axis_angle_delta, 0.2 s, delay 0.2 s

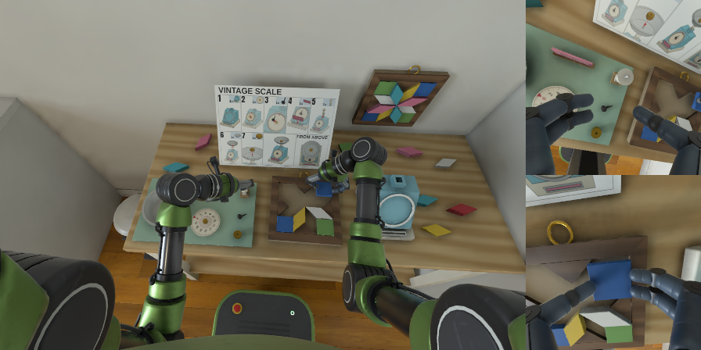R 522 -184 850, 1 0 -100, -1 -100 0, 41, tips 0 -30 129, 12 28 131, -12 28 131. L 442 124 941, 37 -10 -92, 25 -95 20, 48, tips 0 33 130, 12 -32 131, -12 -32 131. Base. Camera 100 5 1621, 51 4 -86, 7 -100 0

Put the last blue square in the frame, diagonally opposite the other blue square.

right position: 0.0 -0.1 -0.4; rotation: 0.02 0.89 0.46 0.2; gripper: 2.7; thumb: 0.0 1.0 -0.4; index: 0.0 -0.8 -0.3; middle: 0.0 -0.8 -0.3
left position: 0.0 0.0 0.0; gripper: 4.8; thumb: 0.0 0.0 0.0; index: 0.0 0.0 0.0; middle: 0.0 0.0 0.0
base: 0.0 0.0 0.0
